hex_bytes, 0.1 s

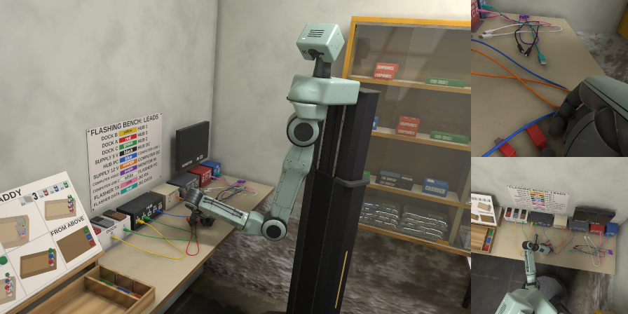R -115 818 1452, -32 90 31, 77 5 64, 10, tips 22 36 129, 24 77 130, 8 52 90, -13 48 80. Base. Camera 817, 2 31 95, 100 -7 0

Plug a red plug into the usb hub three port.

7FB80280D800800800EA9800800800800800800800800800800800800800800800
